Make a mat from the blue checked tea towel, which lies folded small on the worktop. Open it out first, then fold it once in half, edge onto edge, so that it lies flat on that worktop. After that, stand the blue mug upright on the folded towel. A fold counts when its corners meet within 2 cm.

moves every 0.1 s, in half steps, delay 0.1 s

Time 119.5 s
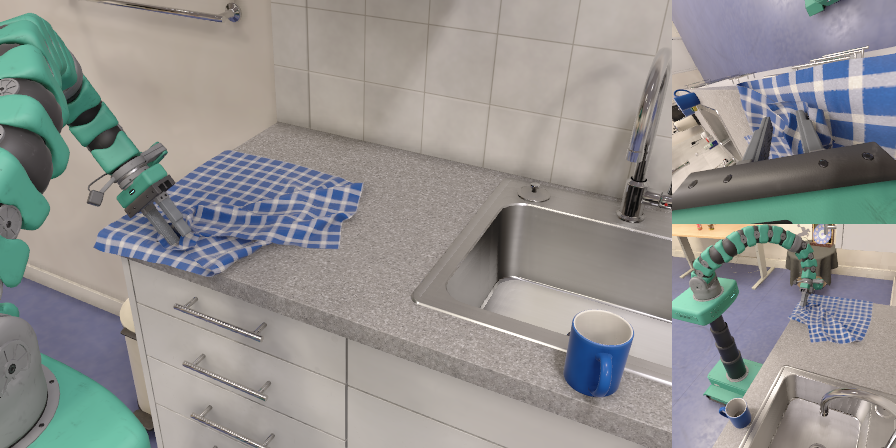C531 R428672525559574467436567537034e388579505

R491488504
R484466509500500502500
R488442511505502503500
R502430510507508507500
R528442509514516509500
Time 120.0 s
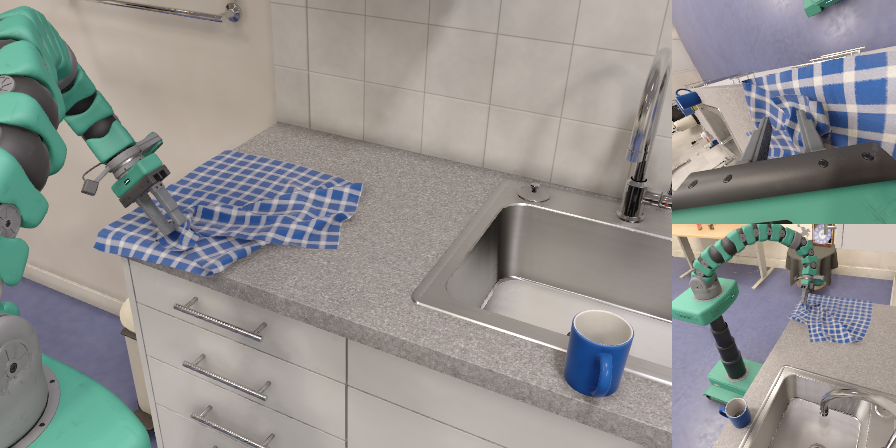C531 R426666526557575468435566538036e387574504

R552464504521522514500
R565478499524524516497
R567482499522524516500
R567490499520524516500
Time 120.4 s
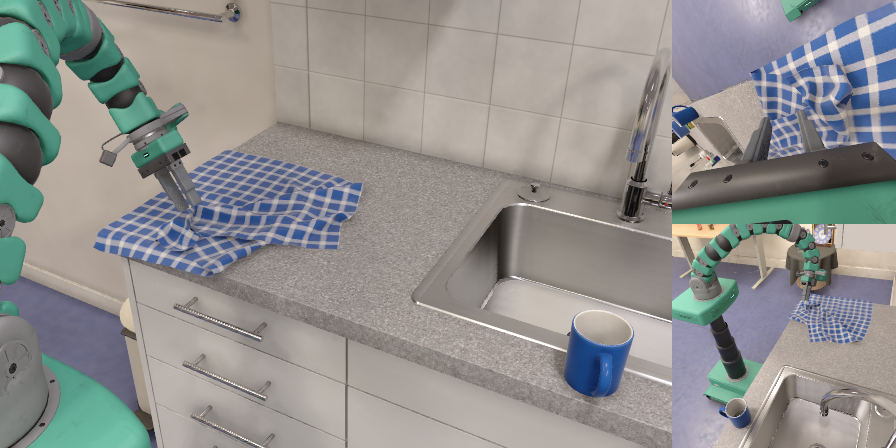C531 R435657528545585471436553556036e398562501

R569494500520524516500
R569496500520526516500
R569496500518526517500
R571498500518526517500
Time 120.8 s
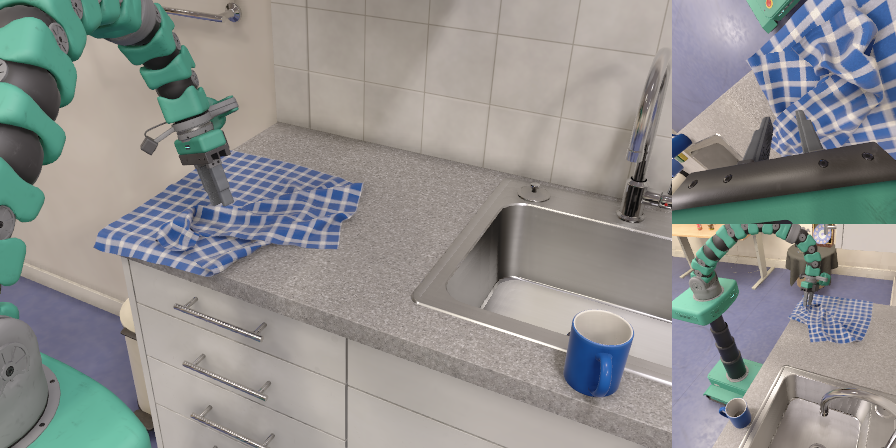C531 R450656528528593477442536573033e418556499

R571498500516526519500
R571498498514528520500
R569498499512528520500
R569500499510528520500
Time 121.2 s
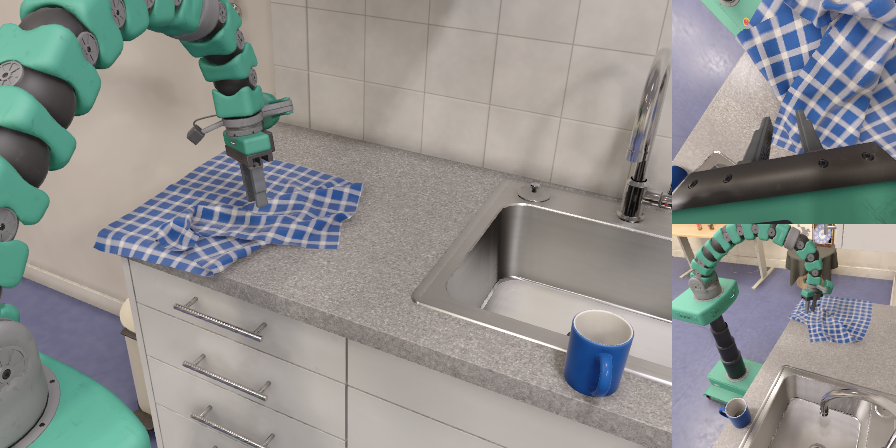C531 R465656529510598483455519587033e439555495

R569500500510528520500
R567502501510528520500
R563510500510528520500
R561522500508528521500
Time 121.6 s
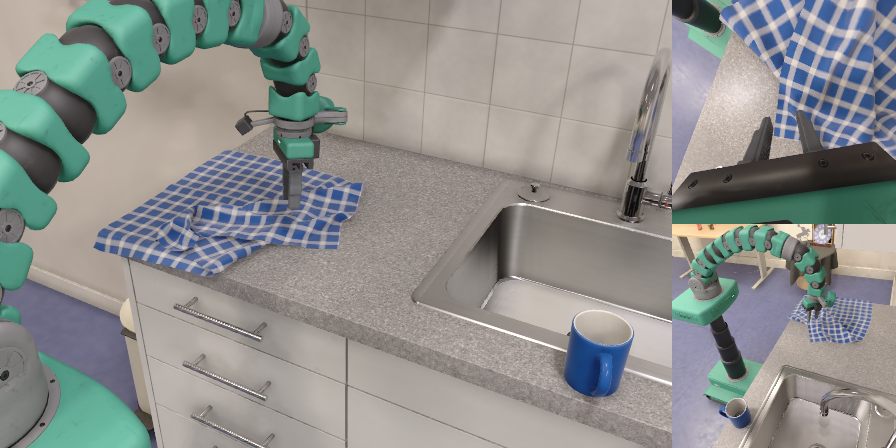C531 R480657529491599490473507596033e459560491

R555532499504528522500
R549538498504526520500
R540540498504524518500
R528532498503518516500
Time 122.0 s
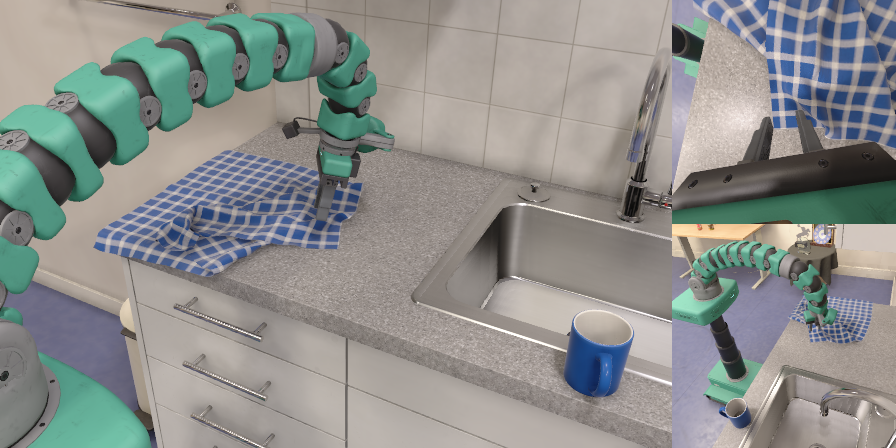C531 R492663530474597498493500600033e474574488

R518520500502512510500e522552498
R508508500e504530501
hold
R500496500502500500500
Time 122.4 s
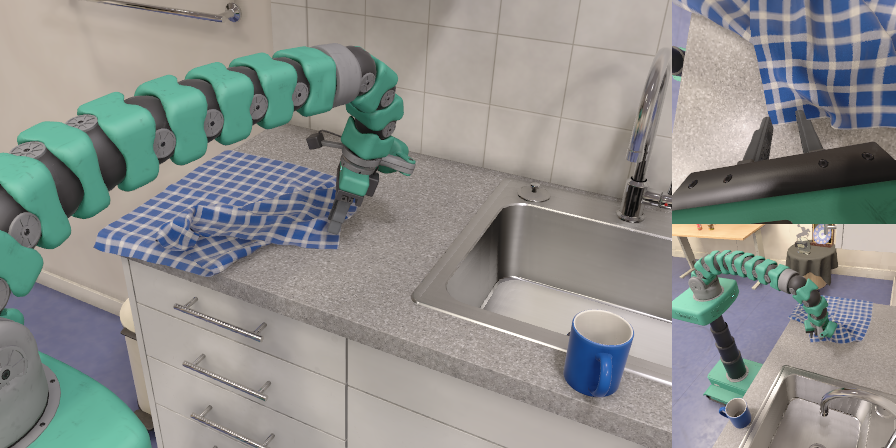C531 R497669530466594501502499600033e480585488

hold
R498500498
R491508498500500500500
R485516499
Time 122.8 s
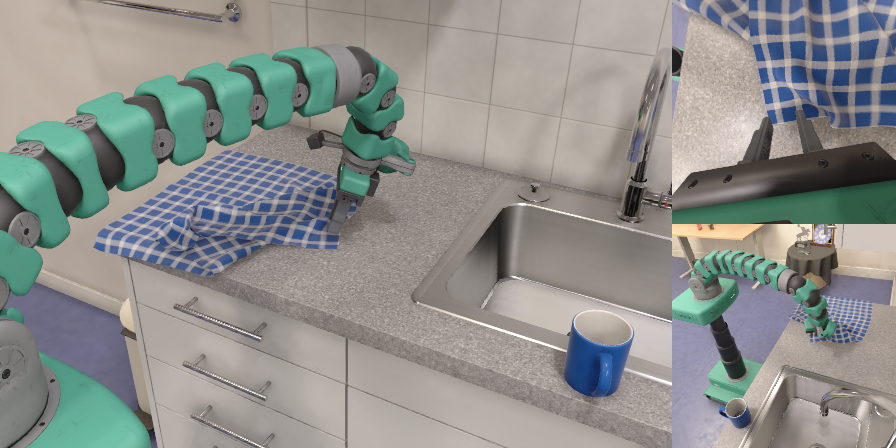C531 R497669530466594502502499600033e480585488

R485522499
R487524496
R493520497
R498514498
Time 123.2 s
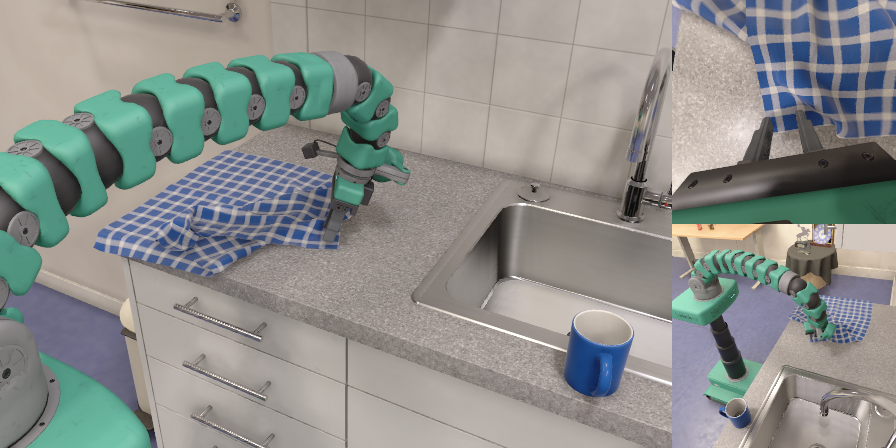C531 R494674530466594502502499600033e479587488

hold
hold
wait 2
R500500500
R500502500500500500493
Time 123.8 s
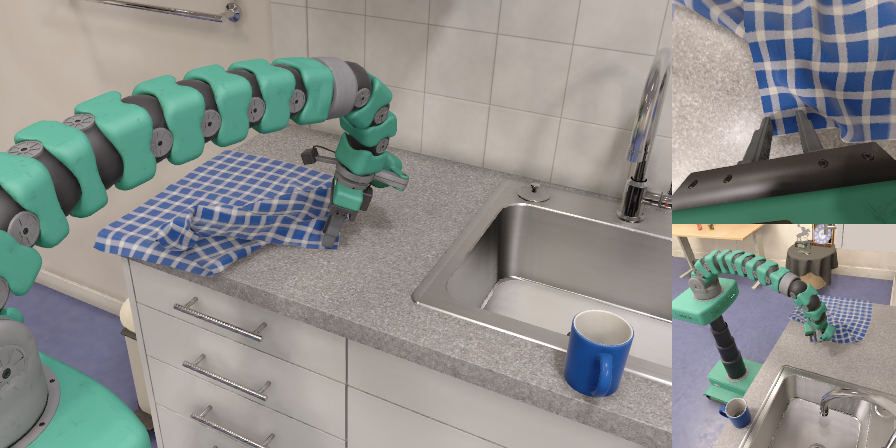C531 R494676530466594502502499600033e479588488

R500502502
R499502504500500500490
R499502506500500500493
R497502507500500500490
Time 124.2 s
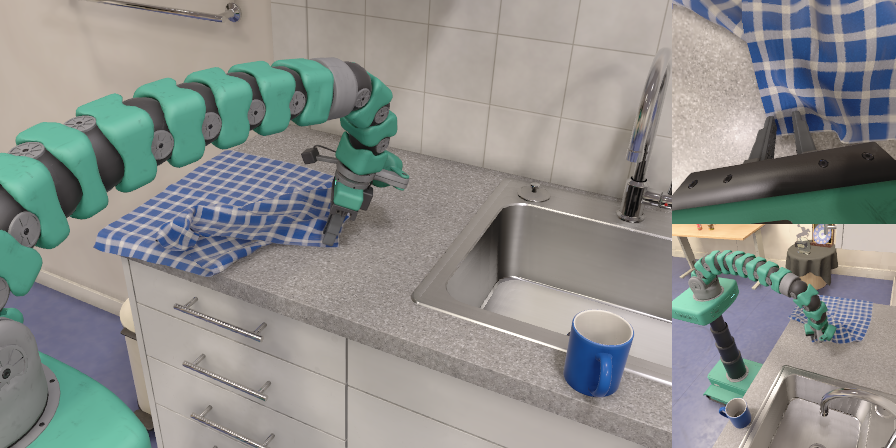C531 R494676530466594502502499600023e479589489

R499502504
R499502504500500500494
R499502504
R499502506500500500495
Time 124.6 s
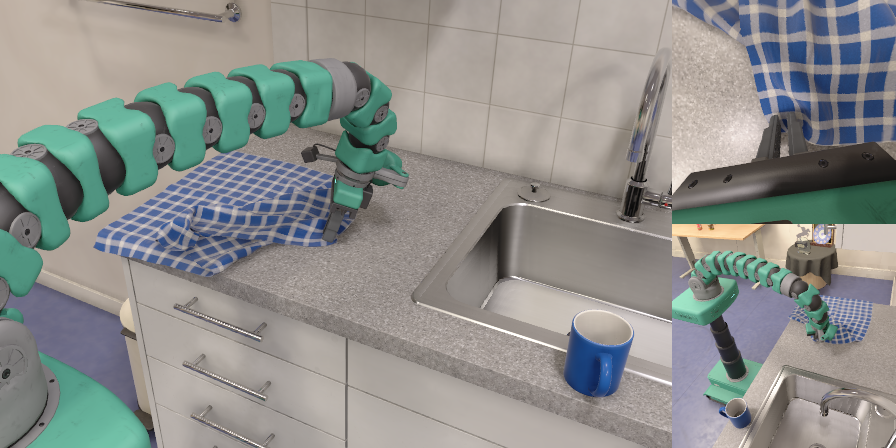C531 R494676532466594502502499600011e479590490

R499502506500500500495
R499502506500500500495
R498502502500500500495
hold
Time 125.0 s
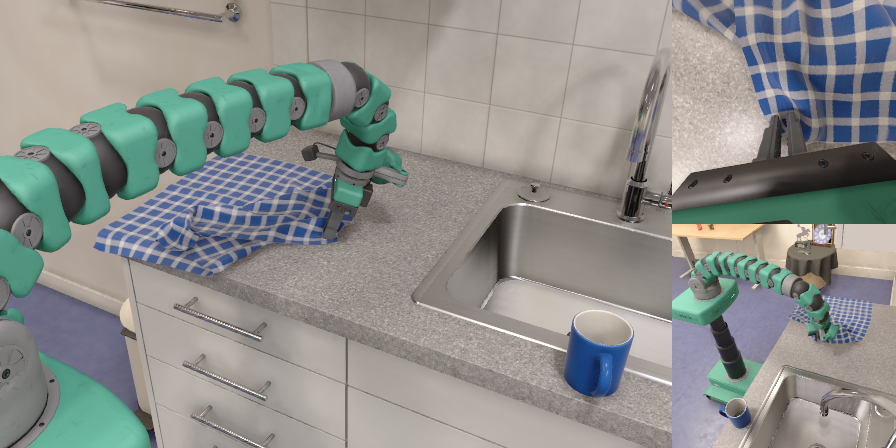C531 R494676533467594501502499600008e479592491

hold
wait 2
R494486501500502500500
R488468502500504498500
R484454501499506496500
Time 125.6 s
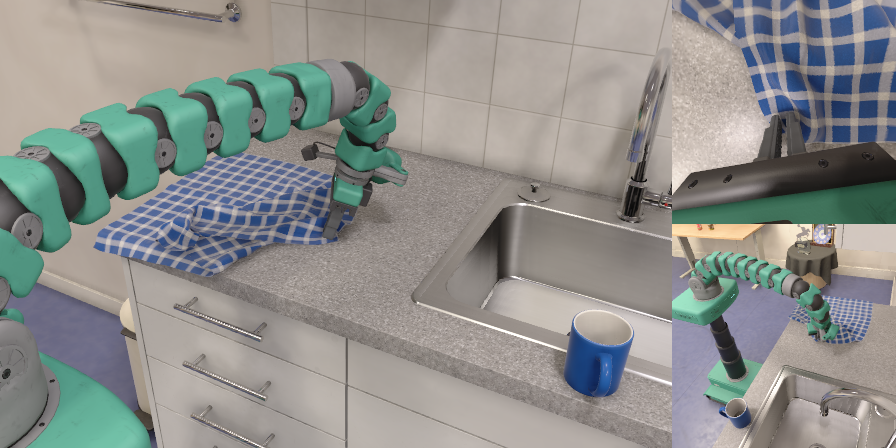C531 R494675534467594502503499600003e478591491

R486450501497506496500
R488456502498504498500
R490466502498502498500
R494480499
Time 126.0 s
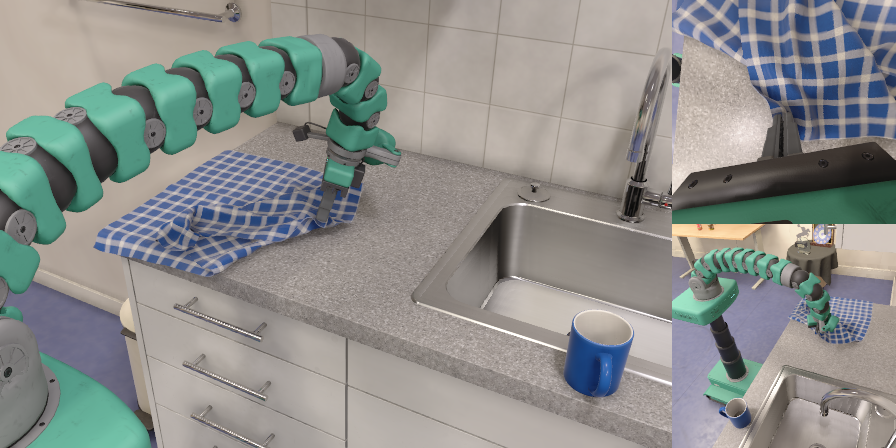C531 R491666534469595502507500600002e475581490

hold
hold
hold
hold
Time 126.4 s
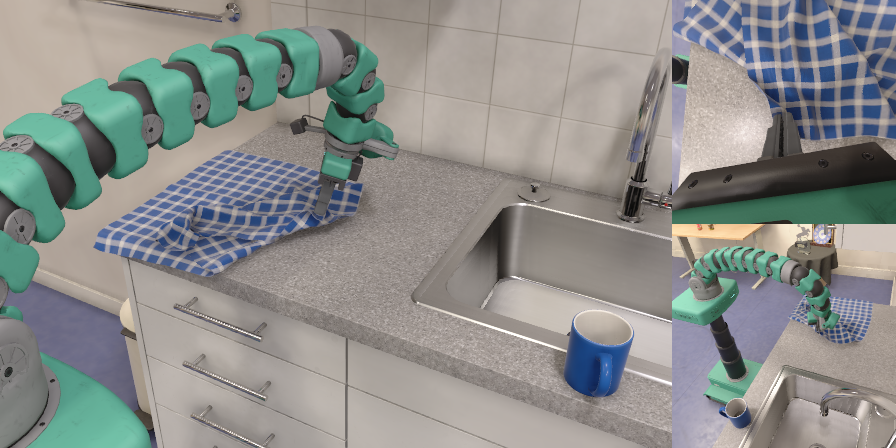C531 R491664535469595501507501600002e474579490

hold
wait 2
R487482507504504497500
R472466514505508495500
R456444523508512490500
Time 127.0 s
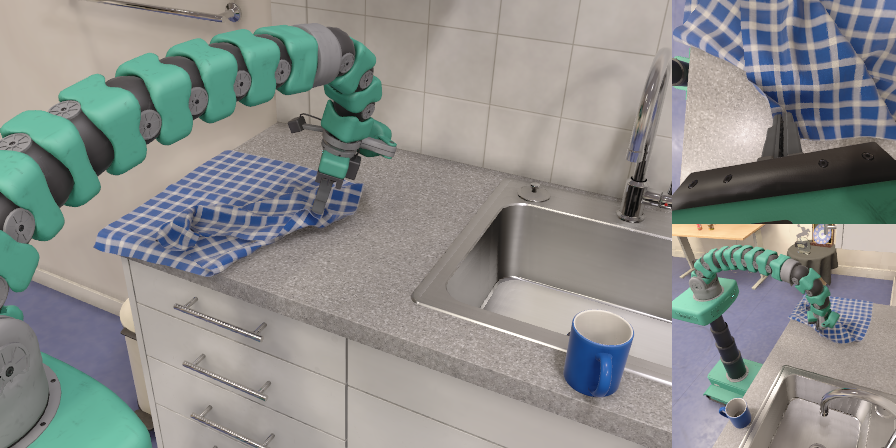C531 R489662535470595503509499600002e474578490

R447434531510516490500
R441424540514518489500
R442424544514520489500
R441426551514520489500
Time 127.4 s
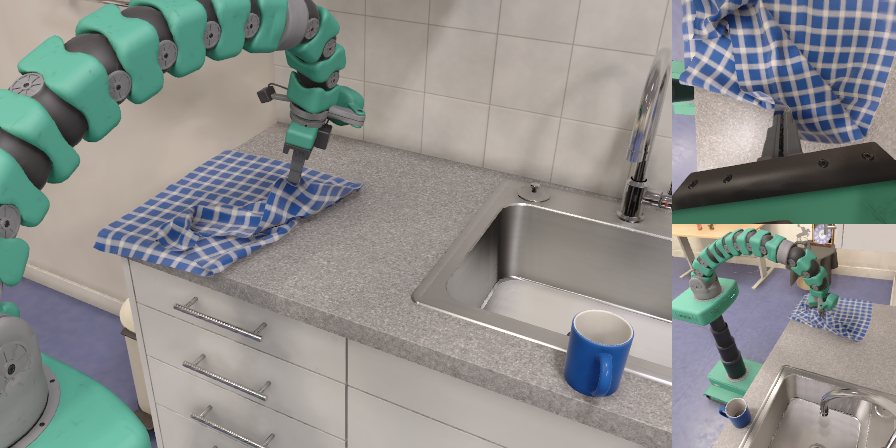C531 R477649543479597514521490597002e464561487

R443430560514518489500
R447436572516518491500
R452444579517520493500
R458452588519520492500
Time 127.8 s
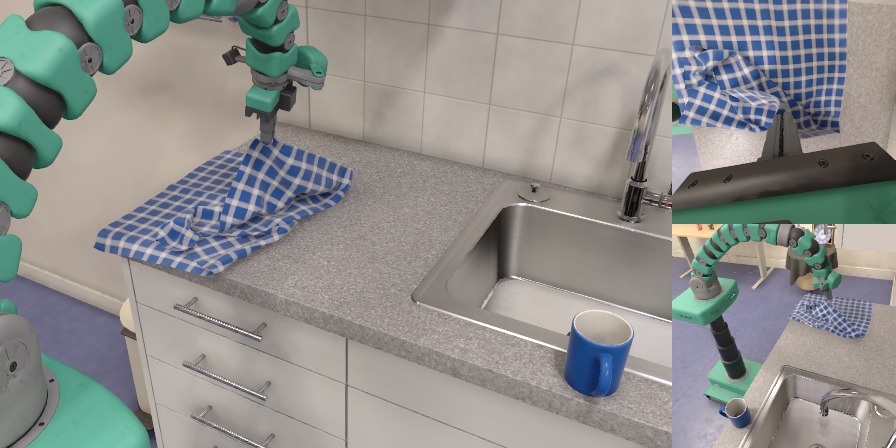C531 R465635556489596527533478592002e451548487

R458460596519518492500
R464474597519518492500
R465490601519518492500
R465508601521520494500
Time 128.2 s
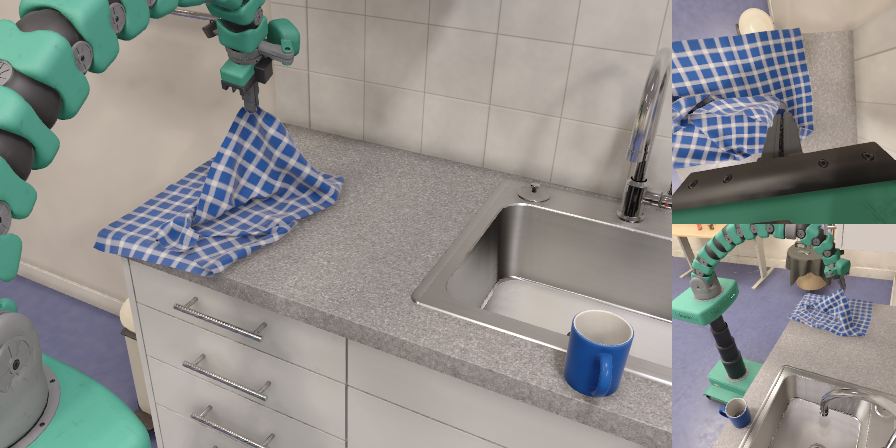C531 R457628577499592540544465583002e440548495

R466522596521518494500
R467538588521518494500
R466552586523518493500
R468564576524516495500
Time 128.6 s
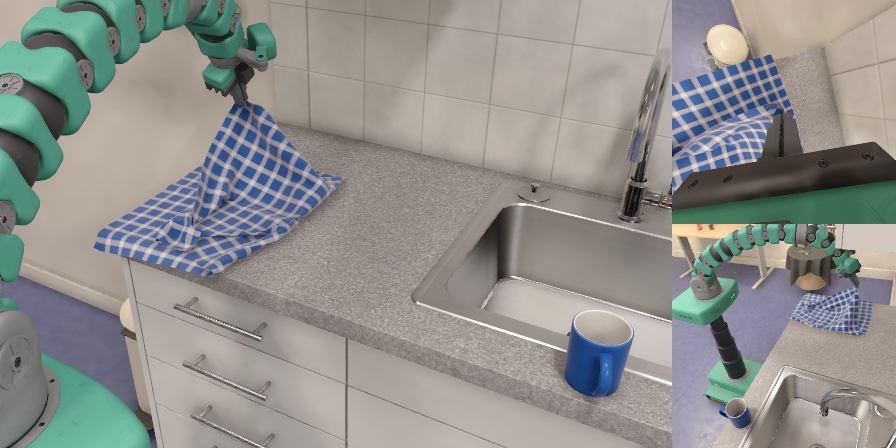C531 R449634597509585552553452570002e430560505

R469572567522516496500
R470576565524516495500
R471578559524516497500
R474574552522514498500
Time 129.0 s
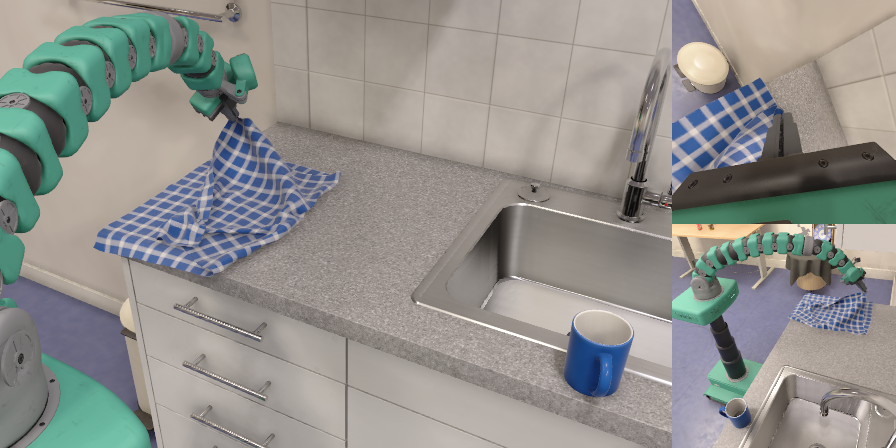C531 R442650612518576563559441555002e420578514

R478572543520512496500
R479562539518510496500
R486554531516510497500
R490542522514508497500
